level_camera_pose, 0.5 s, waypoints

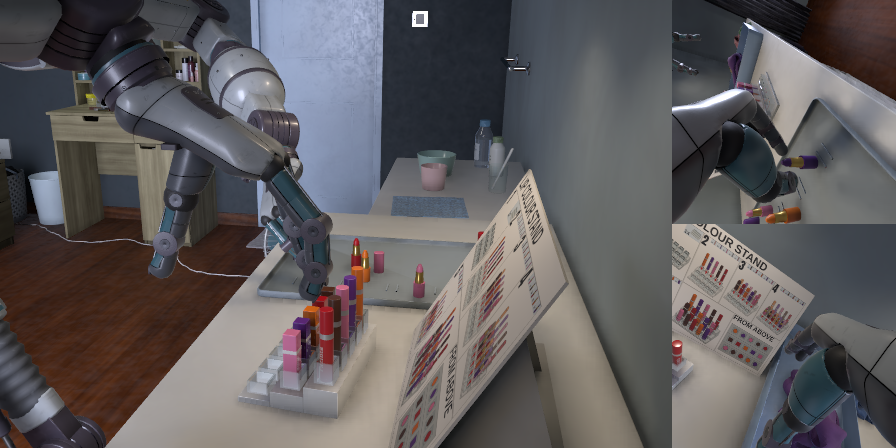R -88 209 550, 0 100 0, 97 0 -23, 119, tips 21 -14 152, 30 130 154, 6 130 155. L -46 399 1114, 56 82 -15, 27 0 96, 14, tips 22 -34 153, 23 -82 155, 8 -55 93. Base. Camera 462, 0 30 96, 100 0 0
R478552388500600500597500477119t500500500i500500500m500500500 L489600529556582485527500596014t500500500i500500500m500500500 B500500500

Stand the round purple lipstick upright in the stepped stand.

L488604529556582485527500596014i500499500
